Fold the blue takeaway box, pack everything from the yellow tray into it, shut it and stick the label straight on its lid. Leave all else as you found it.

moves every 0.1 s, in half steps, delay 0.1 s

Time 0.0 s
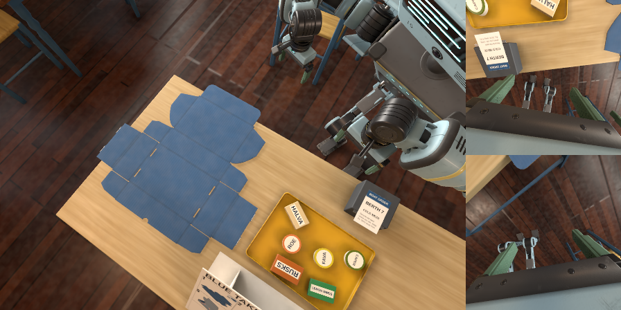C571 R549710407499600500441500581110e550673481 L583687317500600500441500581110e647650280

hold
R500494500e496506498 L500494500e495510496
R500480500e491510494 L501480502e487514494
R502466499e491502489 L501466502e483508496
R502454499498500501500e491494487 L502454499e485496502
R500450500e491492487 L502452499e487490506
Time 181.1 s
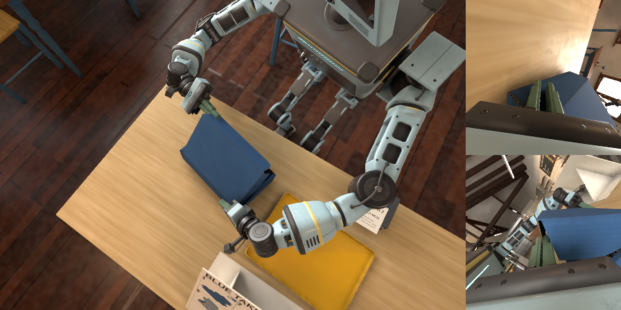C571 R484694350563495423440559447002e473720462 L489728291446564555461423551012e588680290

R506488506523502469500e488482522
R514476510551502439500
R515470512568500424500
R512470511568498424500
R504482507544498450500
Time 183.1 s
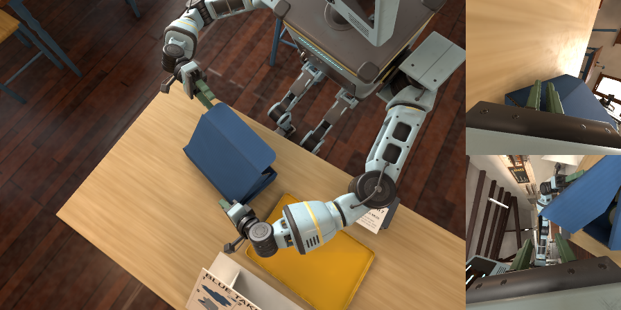C571 R479686361561502421486599491045e467706475 L489728291446564555461423551012e588680290

R476456518508472542500
R489452498507468552500
R493454493508468554500
R495456489507468552500 L500500500
R498458485507468552500
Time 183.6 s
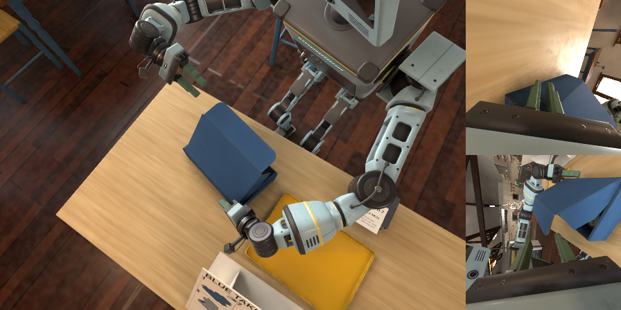C571 R473674365572535441450586490045e458691464 L489728291446564555461423551012e588680290

R510468475507468552500
R521480463507468552500
R537496446507468552500e508436405
R550504433507468552500e518434398
R555508427507468552500
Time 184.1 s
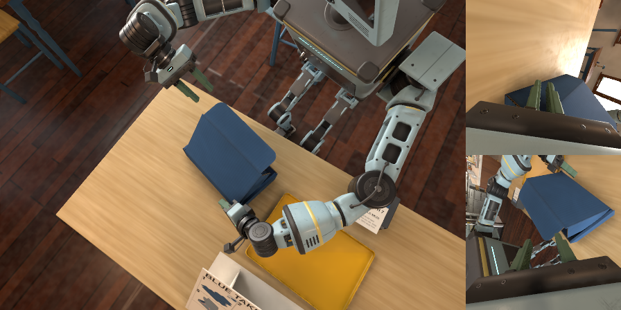C571 R478668355561571466421556475045e456674439 L489728291446564555461423551012e588680290

R554508428506470551500
R554506428506470551500e544420410
R551506427506470551500e554410421
R550504426507468552500e570414420
R550502426506468551500e583428414 L500496500500500500500
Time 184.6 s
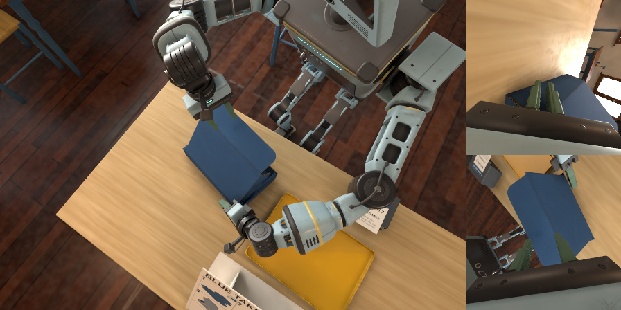C571 R492670334528595486414518453045e467654413 L489728291446564555461423551012e588681290

R549508424506470551500e595438418
R546502428505470549500e601440428
R529500456502482529500 L500500500
R511498484499494510500
hold
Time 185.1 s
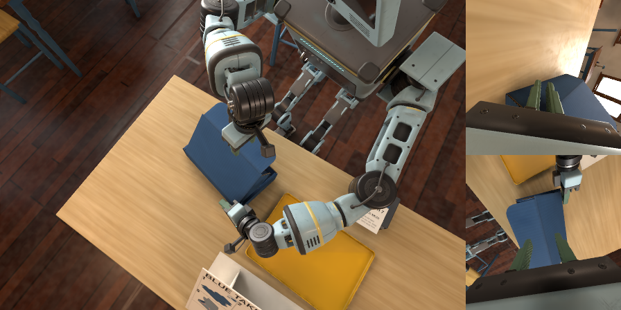C571 R503670318493600495425492434045e490638393 L489728291446564555461423551012e588680290

hold
R514542496506500491515 L504500507
R527576494513500487500 L509500511
R523572499
R513546506502500496500 L502500503
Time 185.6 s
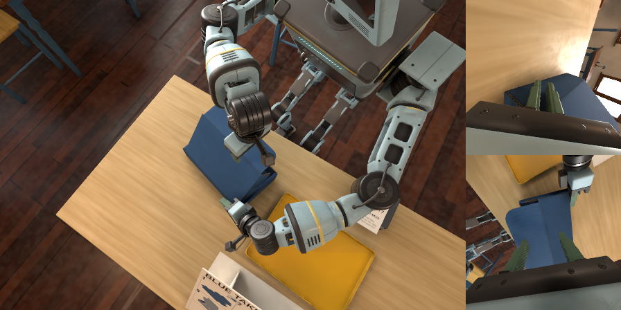C571 R506680318499600500425499434060e490643391 L490728293447564555461423551012e590680290

R510536512
R512542511498500501500
R509546511486500516500e472506520
R508546509475500528500e468498528
R505542508473500529500
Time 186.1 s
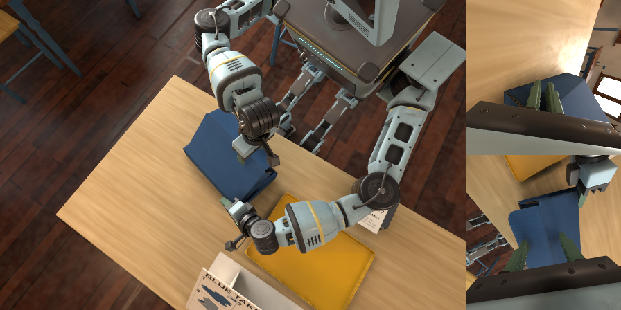C571 R509691320492599493426490434060e485649393 L490728293447564555461423551012e590680289

R500544504477500524500
R494540499486500516500
R490534492
R485528488502500499500
R485526488
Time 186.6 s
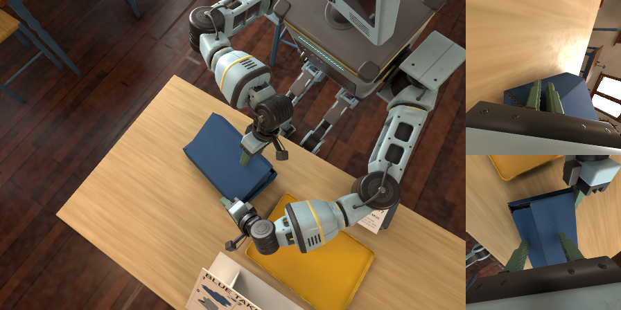C571 R509701320478595480428470437061e481651396 L490728293447564555461423551012e590680290

R492530495495502508500
R499536503484502520500
R504538507478500526500
R505536508481500522500
R508530509506500494500e499510498
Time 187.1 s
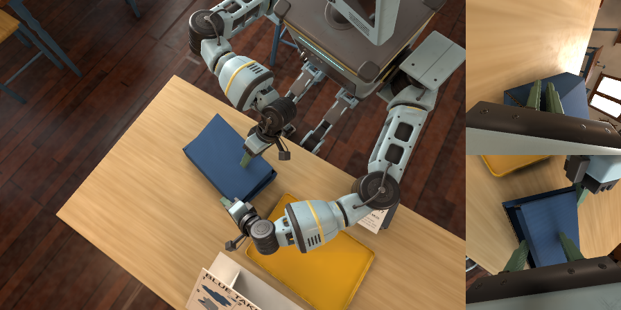C571 R510709321467590471433456440061e480654396 L490728293447564555461423551012e590680290

R511524510532500465497e501520494
R510520508540500455508
R509522506539500456510
R507522503531500466500
R503520501523502473490
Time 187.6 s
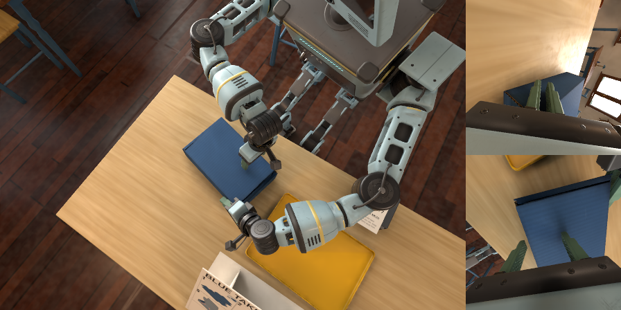C571 R512715323494600495425492434070e480660395 L490728293447564555461423551012e590680289

R502518499519500478500
R502516499517500482500
R502510499510500489500
hold
hold
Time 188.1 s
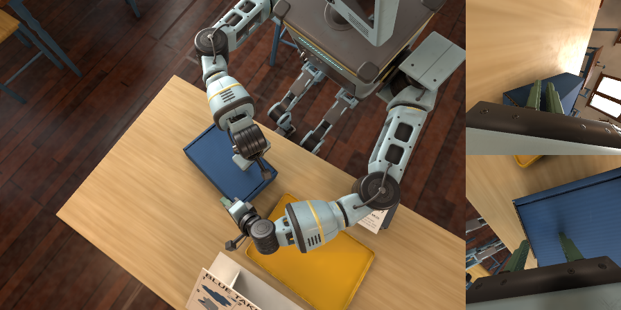C571 R512717323509599508425512435060e483665392 L490728293447564555461423551012e590680289

hold
hold
hold
hold
L498502497
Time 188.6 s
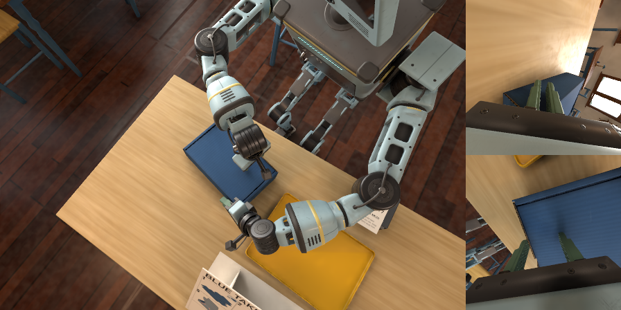C571 R512717323509599508425511435059e483665392 L490728293447564555461423551012e590680289

hold
hold
hold
R498470504503506498472 L500484478
R493434507503514498500e495462508 L504466457498500501500
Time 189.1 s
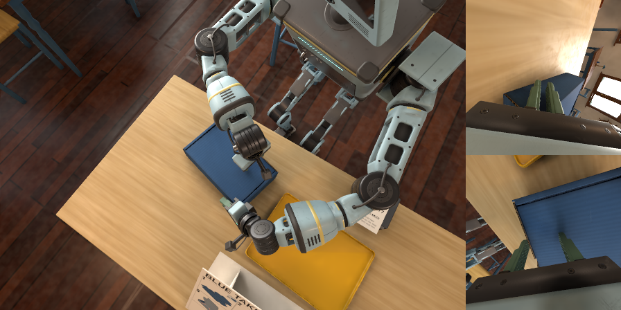C571 R512717324509599508425512435060e483665392 L490728292447564555461423551012e590680290

R483434514500528500500 L520444442490500506500
R478458521499538503500 L540434436481500512500
R473480524502544503500 L548430434478498514500e563458469
R474486522502544503500 L542438440477496512500
R474492522500544504500 L522456446478484510500
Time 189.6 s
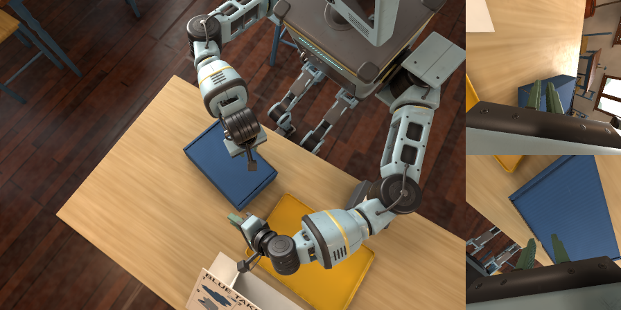C571 R507705328509599506408511461031e479658397 L497712276440566546467428560012e597673286

R472492523500544504500 L507468448475470506500
R472494523500544504500e476488532 L502472451477464508500
R473494524500544504500e477484531 L504468455478464514500
R473494524500544504500 L509464459481466519500
R472494523499544503500 L514460463485468524500
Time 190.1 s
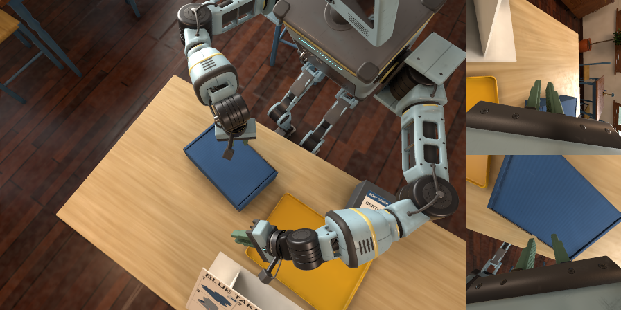C571 R500703335507600503400507502031e472655405 L500703263426566513455437564012e611664282

R472494523499544503500 L520460468489472528500
R472494523502544503500 L528462473493474530500
R472494523502546503500 L534462476496478531500
R475494523500544504500 L541464479497482533500e564486504
R473494524500542504500 L545470481499484532500e561488506
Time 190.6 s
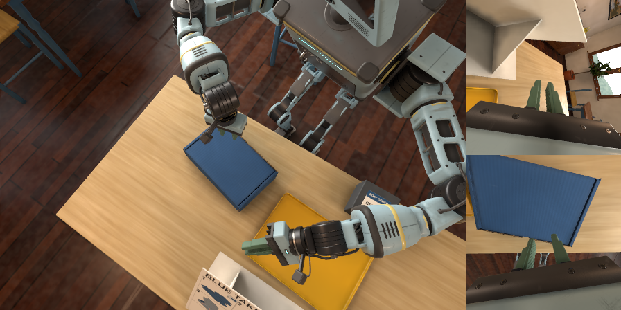C571 R492701341504600500410503543031e467654413 L507693255411543488458430558012e628661281

R472494523500542504500 L549472483502488532500
R474494522502544503500 L552478485503492531500
R475494521500542504500e490484525 L557478485504492528500
R484496515499528503500 L558480487504494528500
R493498507500510500500 L562482486503496527500
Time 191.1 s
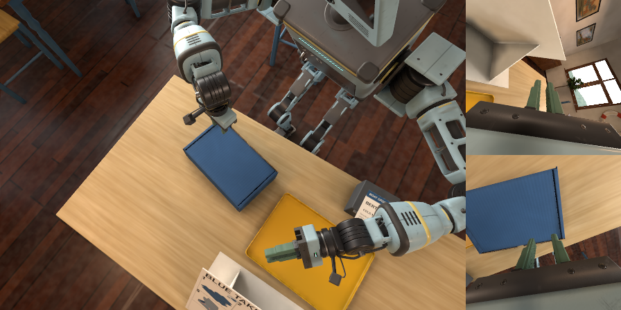C571 R485700347500600500433500574031e464651420 L520686250404517479474419553012e645666283

L562484489502500525500
L563484488502502525500
L566486491502506522500
L568490495501508521500
L572490497500510519500
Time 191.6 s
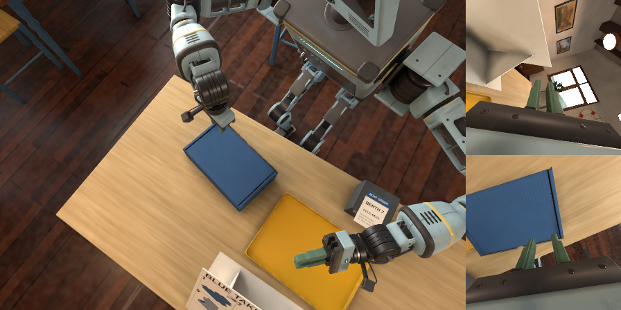C571 R485700347500600500434500575031e463651421 L538681247402496481494414551012e659668288

L573496499501514516500
L575500502500518512500
L575506506500522507500
L576514511501526502500
L578520514501528497500
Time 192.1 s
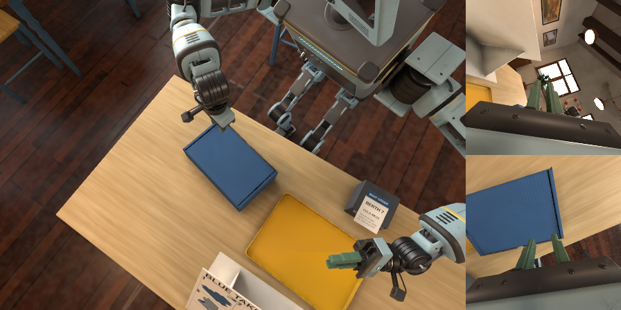C571 R485700347500600500434500575031e463651421 L558681248401485496511414549012e670668294

L578526514505528492500
L578534514506528487500
L579540516507530481500
L580546518509530477500
L583548518512528471500
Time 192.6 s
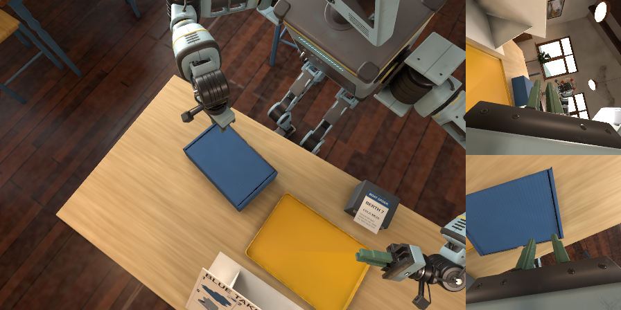C571 R485700347500600500434500575031e463651421 L579690252403495522513410541012e677669298

L585550517513526468500
L582546514516522469500
L581544512517520468500
L576538511516516469500
L571534511514514470500
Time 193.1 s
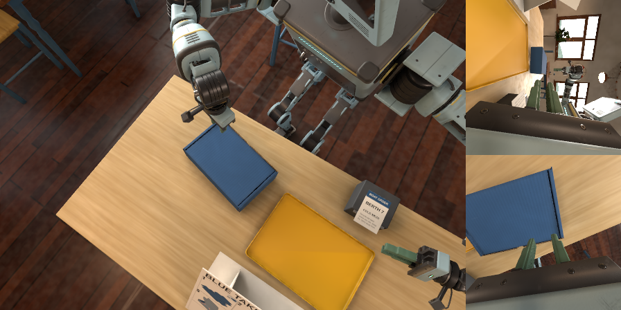C571 R485700347500600500434500575031e463651421 L602702256411518543493404526012e679669300

L567530512515512471500
L559526510516510473500
L537516505510506482500
L513506501
hold
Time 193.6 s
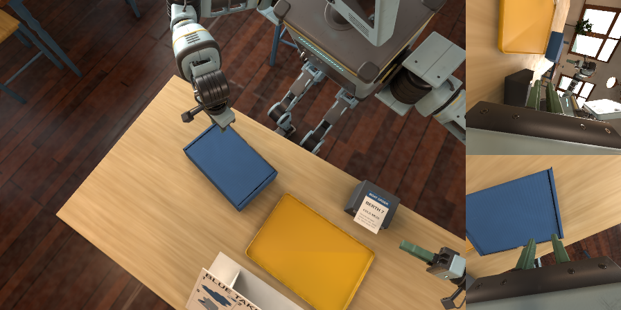C571 R485700347500600500434500575031e463651421 L616709258421531552474405517012e679669301

hold
L490522511508500512518
L481546522515500524500
L474550526516500525500
L471540526514500522500
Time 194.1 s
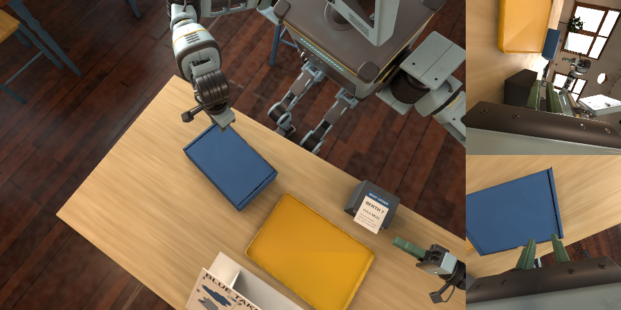C571 R485700347500600500434500575031e463651421 L614715261418519554484402510012e677670299

L470526527511500517500
L468516525508500512500
L466508524504500507500
L466502524
L478498514
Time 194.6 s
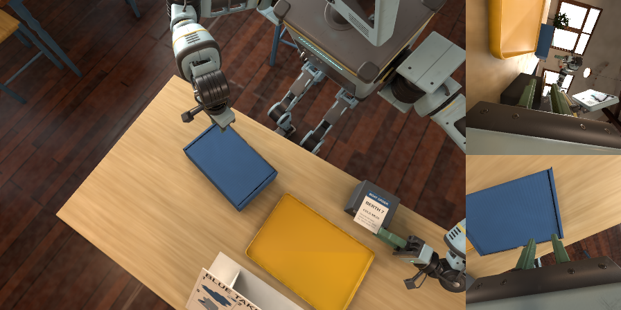C571 R485700347500600500434500575031e463651421 L605720269417504555496400502030e674673296

hold
L500500500
hold
L500500500500500500470
hold
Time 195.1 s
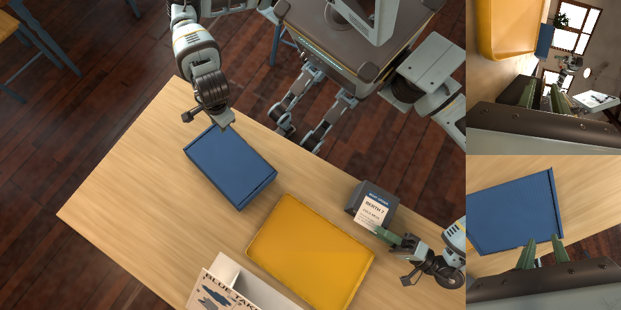C571 R485700347500600500434500575031e463651421 L604720270417505555496400502029e674673297

hold
hold
L500506500
hold
L500504500496500500500
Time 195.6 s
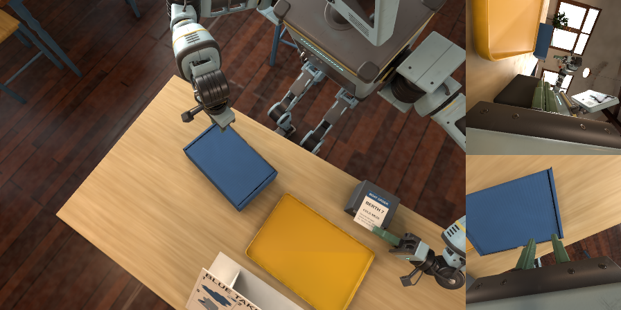C571 R485700348500600500434500575031e463651421 L603719270417504555497400501000e674673297

L501494502487500506500
L502480503477500512500
L505464508471500518500
L508456512470500519500
L509448513476500515500
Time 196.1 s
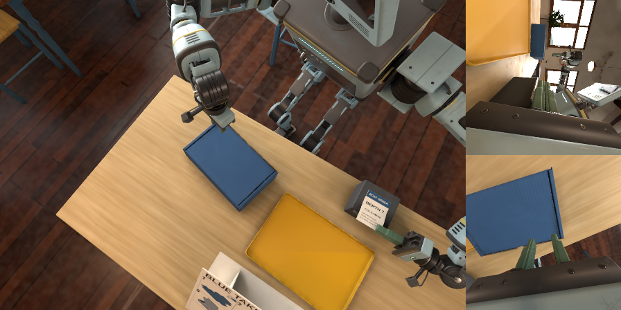C571 R485700347500600500434500575031e463651421 L604714271416504554507402518000e677671299

L500442512485500510500
L464434514493502504500
L422432519498504501500
L390454528500506500500
L374484533502508499500
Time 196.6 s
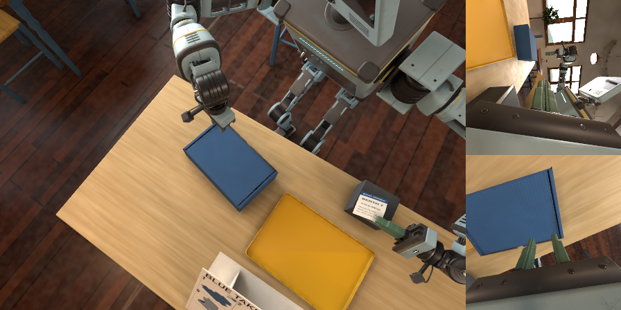C571 R485700347500600500434500575031e463651421 L594698275417504555514405528000e682668303

L369502536502510499500
L368506539502510499500
L368506539502508499500e419506447
L367508537500508500500e408506449
L367506537500508500500
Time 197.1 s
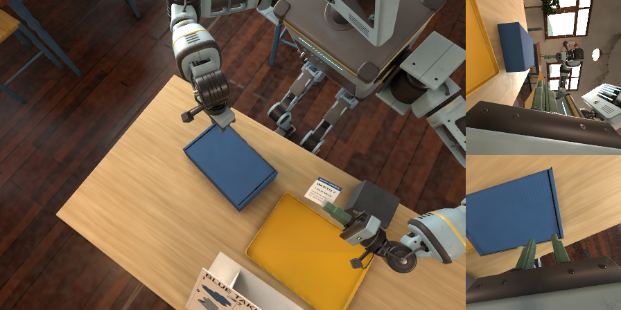C571 R485700347500600500434500575031e463651421 L559697286422504563515404525000e666671291

L366510538502508499500
L366506538502508499500
L367506537502508499500
L369508536502508499500
L367508537501508497500
